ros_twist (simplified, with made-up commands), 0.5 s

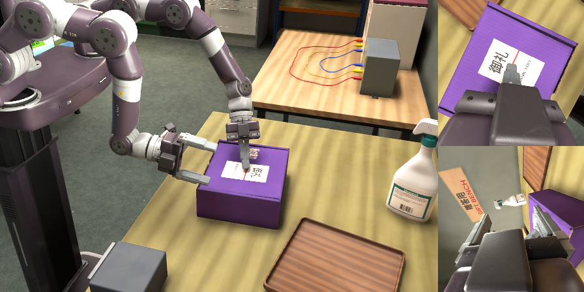R 552 -121 1073, 98 8 -17, -17 -1 -99, 94. L 612 40 983, 28 -53 -80, -93 -35 -9, 0. Base. Camera 833 -945 1659, -25 82 -52, 95 30 2

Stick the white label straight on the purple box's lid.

right_twist: {linear: {x: 0.011, y: -0.062, z: 0.033}, angular: {x: 0.00, y: 0.00, z: 0.00}}
right_gripper: {position: 0.094}
left_twist: {linear: {x: -0.041, y: -0.004, z: 0.036}, angular: {x: 0.00, y: 0.00, z: 0.00}}
left_gripper: {position: 0.000}
cmd_vel: {linear: {x: 0.000, y: 0.000}, angular: {z: 0.000}}
